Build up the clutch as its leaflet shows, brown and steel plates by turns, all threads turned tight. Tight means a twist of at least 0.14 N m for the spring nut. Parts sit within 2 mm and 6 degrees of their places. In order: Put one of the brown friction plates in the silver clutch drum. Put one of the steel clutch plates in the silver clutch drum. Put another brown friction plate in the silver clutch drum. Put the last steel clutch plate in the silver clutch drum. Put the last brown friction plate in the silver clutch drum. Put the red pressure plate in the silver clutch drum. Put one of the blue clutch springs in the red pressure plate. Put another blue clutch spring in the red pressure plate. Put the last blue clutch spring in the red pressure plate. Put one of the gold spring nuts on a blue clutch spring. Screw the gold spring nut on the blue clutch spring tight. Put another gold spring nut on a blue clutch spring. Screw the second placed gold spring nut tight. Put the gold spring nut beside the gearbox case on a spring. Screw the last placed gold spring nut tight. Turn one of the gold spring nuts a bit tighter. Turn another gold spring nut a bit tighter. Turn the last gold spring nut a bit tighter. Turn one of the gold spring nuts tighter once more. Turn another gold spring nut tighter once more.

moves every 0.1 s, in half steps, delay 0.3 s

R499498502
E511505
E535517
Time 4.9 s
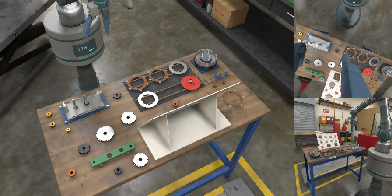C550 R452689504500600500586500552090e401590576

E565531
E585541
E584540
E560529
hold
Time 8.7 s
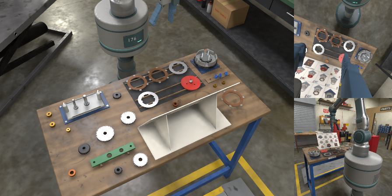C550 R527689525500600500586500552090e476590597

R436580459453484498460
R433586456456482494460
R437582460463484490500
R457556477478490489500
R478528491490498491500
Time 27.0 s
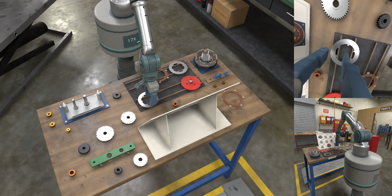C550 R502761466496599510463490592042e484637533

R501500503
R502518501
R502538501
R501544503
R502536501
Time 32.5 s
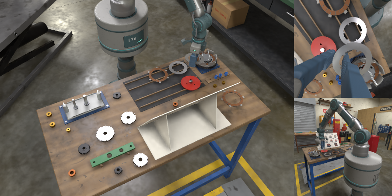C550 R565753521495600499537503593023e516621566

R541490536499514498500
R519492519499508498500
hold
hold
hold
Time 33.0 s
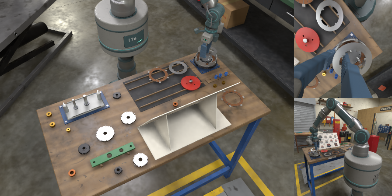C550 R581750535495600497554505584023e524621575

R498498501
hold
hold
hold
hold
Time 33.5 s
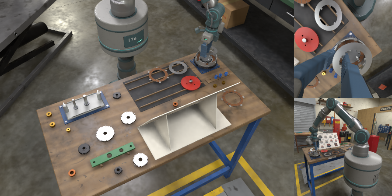C550 R581750535496600497555505584023e525621576

R496496501
R494496499
R494496499
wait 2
R497510499
R497524499
R498532501502500499500
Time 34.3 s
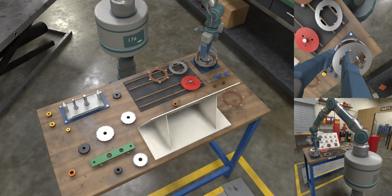C550 R581750535496600497555505584023e524621576

R498532501
R498524501
R498516501
R497508502
R496500501500500500510
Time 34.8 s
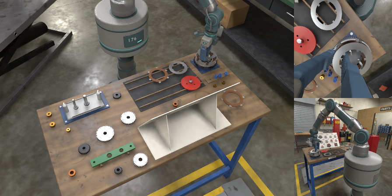C550 R581757535496600497555505584023e527625574

hold
hold
R498498501
hold
hold
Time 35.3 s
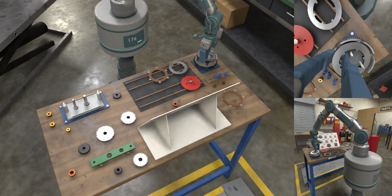C550 R581760535496600497555505584031e528626573

hold
hold
R496496501500500500494
hold
hold
R498498501
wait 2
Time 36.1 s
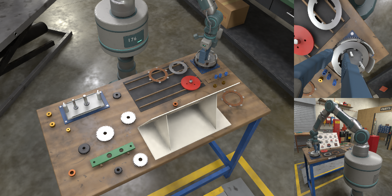C550 R581760535496600497555505584027e528626573

hold
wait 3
R498466501
R496438501499500498503
R490434499498500497503
R482448495496500498503
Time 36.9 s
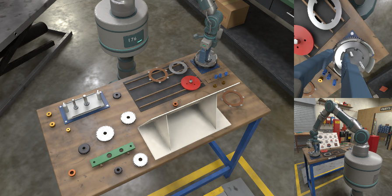C550 R581759535495600498555505584027e528626573

R468468488493500497500
R449488481488500493500
R422504472484502487500
R400512465480502480500
R389516458479504476500
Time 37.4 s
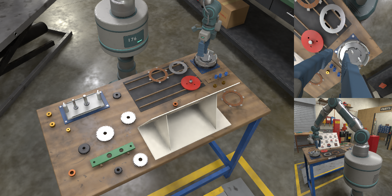C550 R576746533499600493555507584030e521617576

R390516460481506474500
R399516465486508476500
R410514468488508476500
R412512467490510475500
R402512463491514472500
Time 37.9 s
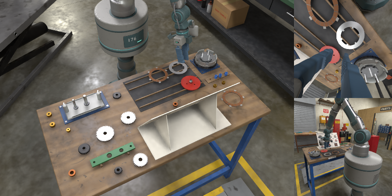C550 R550751522518595476559509580030e505608574

R389514460491520466500
R387516458490524464500
R400512463491526465500
R425510473493522472500
R452506484494514481500
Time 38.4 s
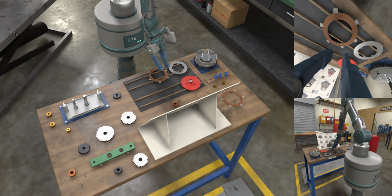C550 R523755512539585464571497571030e489608561

R480500494
hold
hold
R501498503
hold
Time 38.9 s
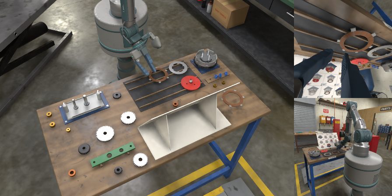C550 R509757507549574455578485561030e474615548

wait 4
R502500504
hold
hold
hold
R501520503
R502544504
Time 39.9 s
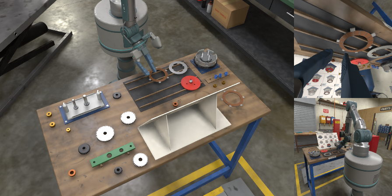C550 R509758507549575455578486561030e474615548

R502548501
R502536501
R500524504
R500518504
R501512503
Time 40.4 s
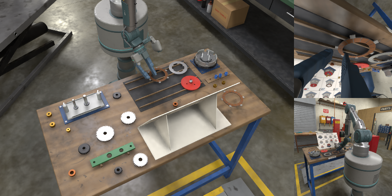C550 R509765507549575455578486561030e476622542

R500504500
hold
R501498503500500500471
R501498503
hold
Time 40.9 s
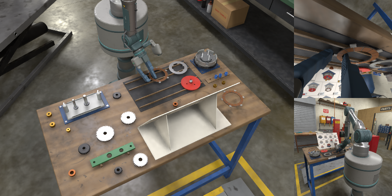C550 R509770507549575455578486561030e477627538

hold
R499496502
R501488503
R501480503
R501476503
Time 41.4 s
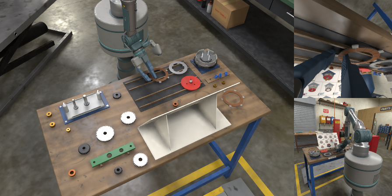C550 R509770507549575455578486561023e477627538

R501478503
R501486503
hold
hold
R506468506500502500500
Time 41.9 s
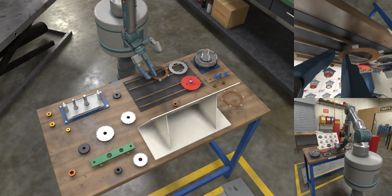C550 R509766507549575455578486561023e476623541

R517438510
R540424519499502502500
R565426527500504500500
R581436531500506500500
R588450536500506500500
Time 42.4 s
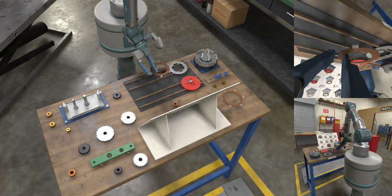C550 R512757508548575454579486560023e477617547

R593468538498506499500
R597482539498506499500
R599492540500506500500
R600496542501506498500
R600500542499506497500
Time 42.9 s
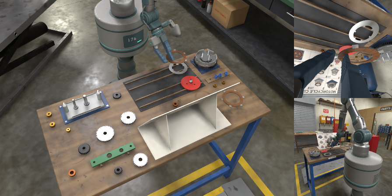C550 R535745517545575451582487555023e490604568

R598504540498506499500
R596508539500506500500
R593510537501506498500
R574510532501504498500
R551508523501504498500
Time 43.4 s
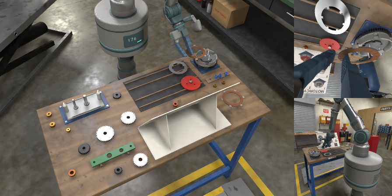C550 R563745528541575448586488549023e508607580

R526502510
R507498503
hold
hold
hold
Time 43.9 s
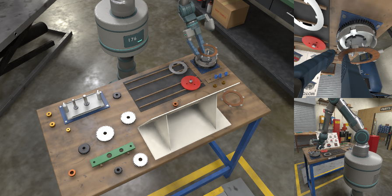C550 R578748534539575446588487546023e520612586

hold
hold
R496496500
R494496500
R494496498
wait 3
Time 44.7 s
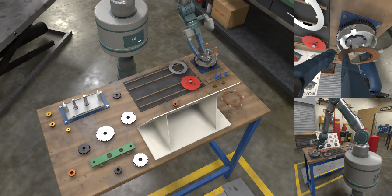C550 R577748534539575447588487546023e519612586

R496510500
R496526500
R497534501500498500500
R497534501
R497528501
R497520501
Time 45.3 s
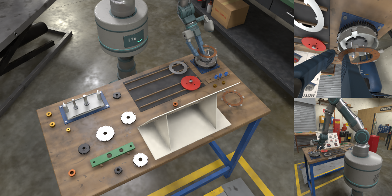C550 R577751534539575447588487546023e521614584

hold
R497500501500500500510
R497496501500500500506
hold
hold
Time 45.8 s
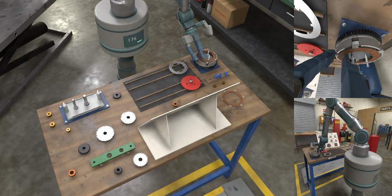C550 R577758534540575447587487547023e526619582

hold
hold
hold
hold
hold
hold
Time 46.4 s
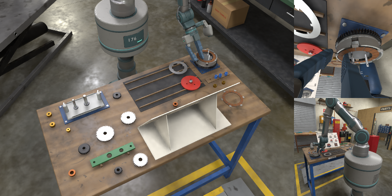C550 R577758534540575447587487547029e526619582

R499494502
R499492502
hold
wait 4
R497468501
R496442500
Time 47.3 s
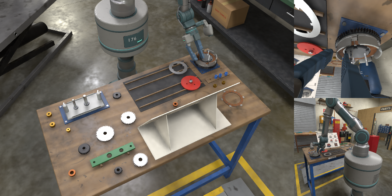C550 R578757534540575447587487547029e525618582

R491436501501496503500
R490452498502492507509
R484472496503484514500
R478490495504474520500
R468506492507462526500
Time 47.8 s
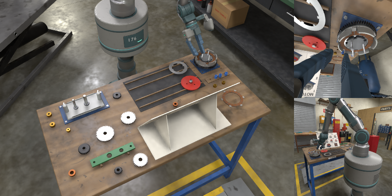C550 R577747534540576448587488549029e519611585

R461516490507454530500
R458522489508448532500
R456524490510446533500
R455524492510446533500
R457522491510444529500
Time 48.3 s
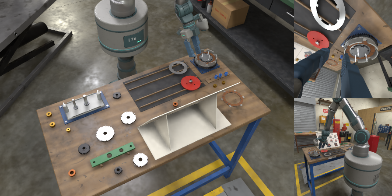C550 R570747532536586464567503574038e511607582

R456522490510444526500
R456522489511442526500
R457522491510442526500
R459520493511442527500
R458518492512442526500
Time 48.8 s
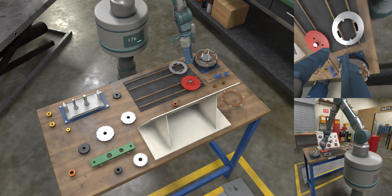C550 R559754529522597488518508598038e508610573

R461518492514446524500
R467514491512456519500
R477508495508468513500
R487504499503482508500
R495500502
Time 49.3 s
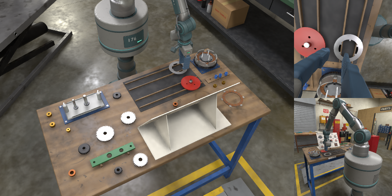C550 R548760526501600507465494594038e510617564

hold
hold
hold
hold
hold
R499498502
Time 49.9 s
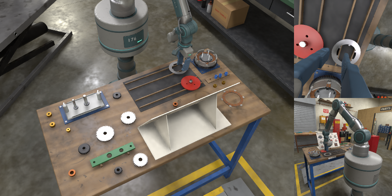C550 R546761526495599509455490589038e511620562

hold
R499498502
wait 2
R499520502
R498540504
R496544503
R497534501
R497524501
R499518502
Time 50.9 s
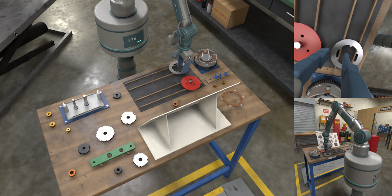C550 R546767526495599509455490589038e513623560

R499510502
hold
hold
R497498501
R497498501500500500489
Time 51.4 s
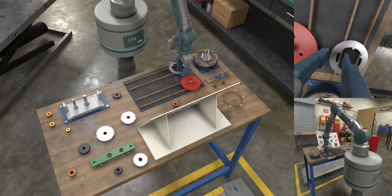C550 R547773526495599509455490589038e515627557

hold
hold
hold
R497498501500500500473
hold
hold
